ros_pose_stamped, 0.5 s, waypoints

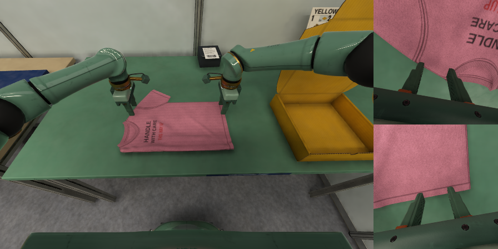R 585 -154 43, 0 0 -100, 100 3 0, 44. L 577 229 44, 0 0 -100, -100 -4 0, 44. Base. Head 0 54. Camera 164 0 503, 58 0 -81, 0 -100 0
right_pose: {position: {x: 0.5845, y: -0.1540, z: 0.0432}, orientation: {x: -0.695, y: -0.719, z: -0.001, w: 0.000}}
right_gripper: {position: 0.0436}
left_pose: {position: {x: 0.5773, y: 0.2294, z: 0.0437}, orientation: {x: 0.719, y: -0.694, z: -0.002, w: 0.000}}
left_gripper: {position: 0.0438}
base: {forward: 0.0000, left: 0.0000, turn_left: 0.000}
head: {pan: -0.002, tilt: 0.949}

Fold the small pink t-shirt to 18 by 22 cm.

right_pose: {position: {x: 0.5839, y: -0.1530, z: 0.0154}, orientation: {x: -0.698, y: -0.716, z: 0.003, w: -0.002}}
left_pose: {position: {x: 0.5737, y: 0.2290, z: 0.0148}, orientation: {x: 0.720, y: -0.694, z: -0.002, w: 0.000}}
head: {pan: -0.005, tilt: 0.948}
